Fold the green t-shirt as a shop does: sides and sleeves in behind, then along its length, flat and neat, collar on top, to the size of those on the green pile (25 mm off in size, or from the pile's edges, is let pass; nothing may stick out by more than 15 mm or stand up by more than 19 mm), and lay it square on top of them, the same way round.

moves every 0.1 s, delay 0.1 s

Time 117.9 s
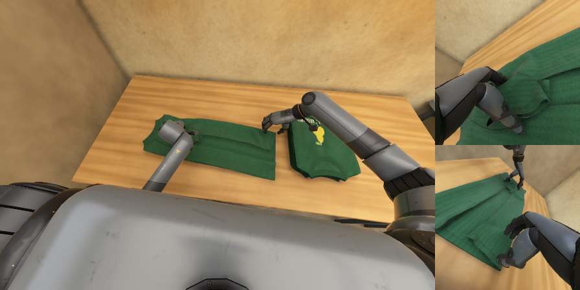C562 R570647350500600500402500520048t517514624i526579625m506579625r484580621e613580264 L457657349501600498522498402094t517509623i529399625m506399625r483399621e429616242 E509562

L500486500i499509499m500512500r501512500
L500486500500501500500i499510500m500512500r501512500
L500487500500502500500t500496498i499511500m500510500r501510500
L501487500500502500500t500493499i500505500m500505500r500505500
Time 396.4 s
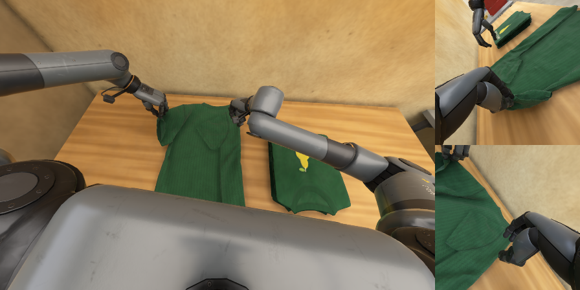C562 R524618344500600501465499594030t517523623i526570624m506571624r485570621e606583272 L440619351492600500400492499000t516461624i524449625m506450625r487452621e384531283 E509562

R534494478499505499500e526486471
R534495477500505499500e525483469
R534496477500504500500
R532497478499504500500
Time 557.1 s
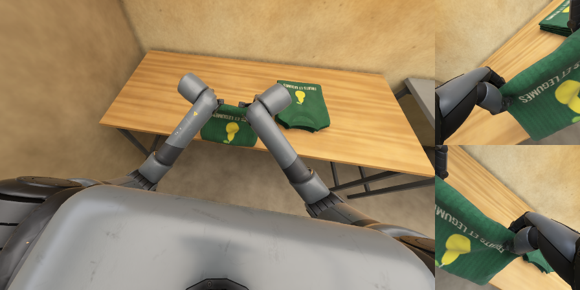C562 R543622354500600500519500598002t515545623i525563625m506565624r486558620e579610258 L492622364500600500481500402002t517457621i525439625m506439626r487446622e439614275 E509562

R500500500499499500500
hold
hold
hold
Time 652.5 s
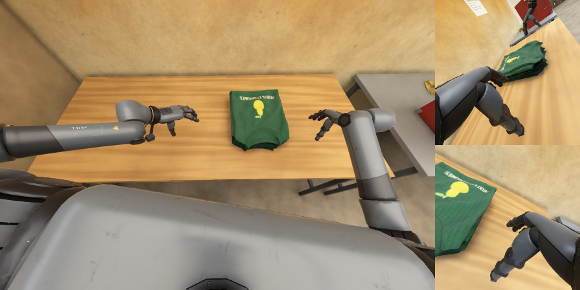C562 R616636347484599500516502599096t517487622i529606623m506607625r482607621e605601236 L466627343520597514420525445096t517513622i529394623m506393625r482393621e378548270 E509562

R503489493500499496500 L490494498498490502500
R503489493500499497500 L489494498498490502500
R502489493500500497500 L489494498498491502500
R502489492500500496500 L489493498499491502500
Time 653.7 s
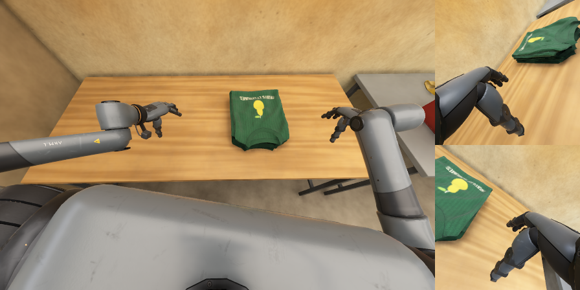C562 R619622338500600500515500599096t517487622i529606623m506607625r482607621e609597227 L452620340507599512448514416096t517513622i529394623m506393625r482393621e375541257 E509562

L500500500
hold
hold
hold
hold
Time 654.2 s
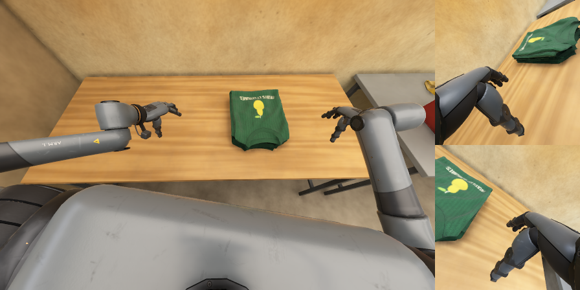C562 R619622338499600500515500599096t517487622i529606623m506607625r482607621e609597227 L452619340507599512448514416096t517513622i529394623m506393625r482393621e375541257 E509562

hold
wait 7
B496500500
B486500500
B471500500
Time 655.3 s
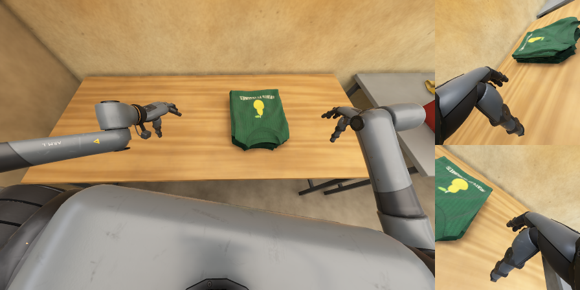C562 R619622337499600500515501599096t517487622i529606623m506607625r482607621e609597227 L452620340507599512448514416096t517513622i529394623m506393625r482393621e375541257 E509562

B457500500
B448500500
B444500500
B445500500
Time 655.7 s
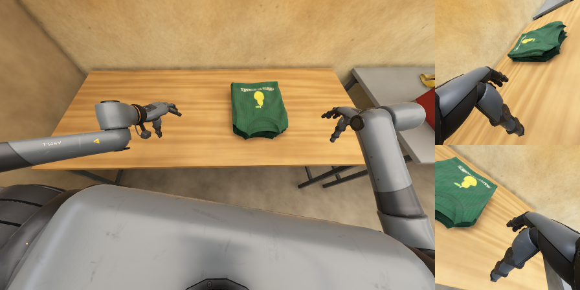C562 R619622338499600500515500599096t517487622i529606623m506607625r482607621e609597231 L452619341507599512448514416096t517513622i529394623m506393625r482393621e376541260 E509562

B450500500
B460500500
B473500500
B488500500
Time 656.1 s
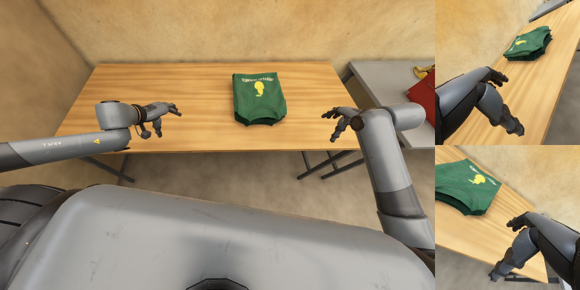C562 R619621338500600500515500599096t517487622i529606623m506607625r482607621e609597230 L452619341507599513448515416096t517513622i529394623m506393625r482393621e375541260 E509562

hold
hold
hold
hold
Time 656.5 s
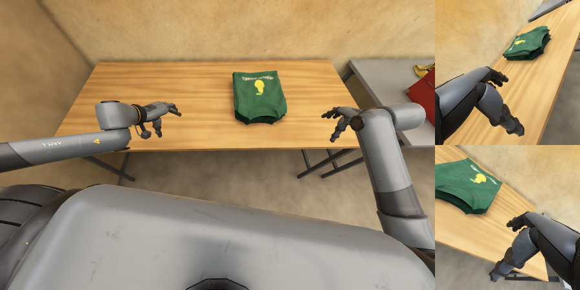C562 R619622337499600500515500599096t517487622i529606623m506607625r482607621e608597226 L452620340507599512448514416096t517513622i529394623m506393625r482393621e375541256 E509562

hold
hold
hold
L500501502
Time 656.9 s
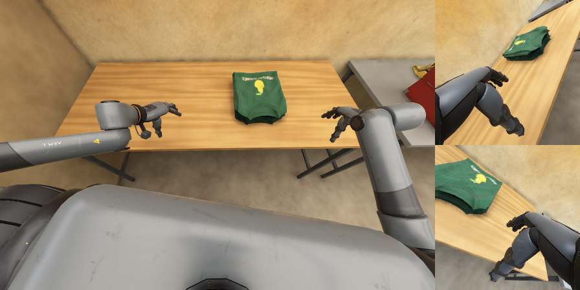C562 R619622338499600500515500599096t517487622i529606623m506607625r482607621e609597228 L452619341507599512448514416096t517513622i529394623m506393625r482393621e375541257 E509562

hold
hold
hold
hold
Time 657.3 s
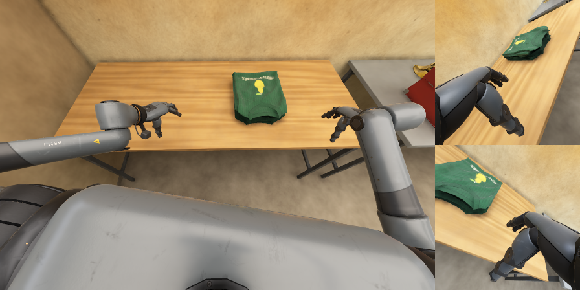C562 R619622338499600500515500599096t517487622i529606623m506607625r482607621e609597227 L452620340507599512448514416096t517513622i529394623m506393625r482393621e375541257 E509562

hold
hold
hold
hold
hold
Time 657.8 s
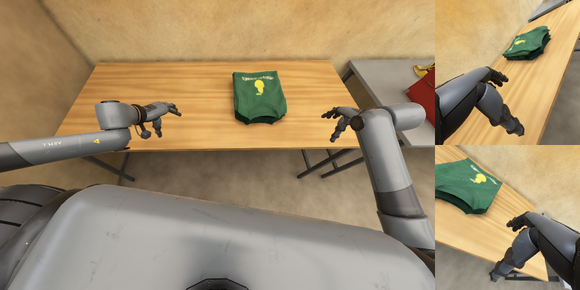C562 R619622338499600500515500599096t517487622i529606623m506607625r482607621e609597227 L452620340507599512448514416096t517513622i529394623m506393625r482393621e375541257 E509562

hold
hold
hold
hold
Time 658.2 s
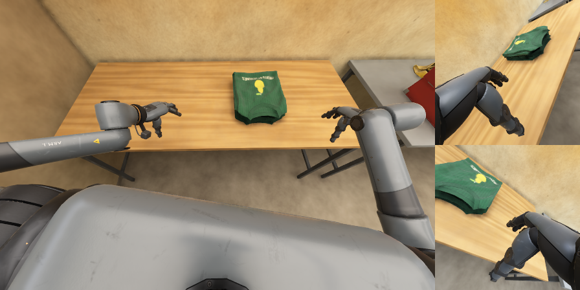C562 R619622338499600500515500599096t517487622i529606623m506607625r482607621e609597227 L452620340507599512448514416096t517513622i529394623m506393625r482393621e375541257 E509562

hold
hold
hold
hold
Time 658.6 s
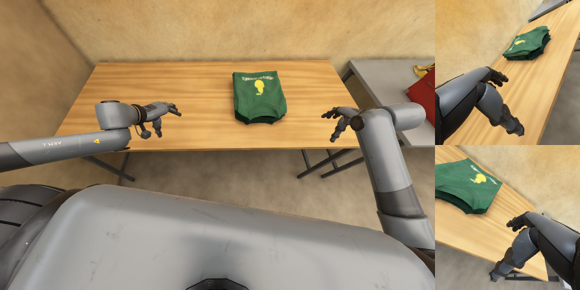C562 R619622338499600500515500599096t517487622i529606623m506607625r482607621e609597227 L452620340507599512448514416096t517513622i529394623m506393625r482393621e375541257 E509562

hold
hold
hold
hold
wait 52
done
